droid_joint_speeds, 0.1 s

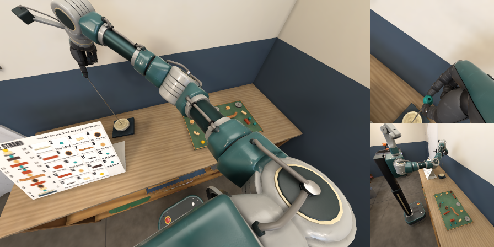R joints 82 2 -46 58 49 -83 43, 702 112 403, -11 33 -94, 99 11 -7, 5, tips 15 32 125, 15 61 125, 6 44 71, -10 40 63, -22 40 57. Torso joints 727. Base. Head -28 55. Camera 119 -35 688, 51 -27 -82, -46 -89 0

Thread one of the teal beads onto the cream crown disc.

[-0.05, 0.02, -0.01, 0.04, -0.02, 0.02, 0.01, 1.00, 0.000, 0.000, 0.000, 0.000, 0.000, 0.000, 0.000, 0.000, 0.000, 0.000, 0.000, 0.000, 0.000, 0.000, 0.000, 0.000, 0.000, 0.000, 0.00, 0.00, 0.00]
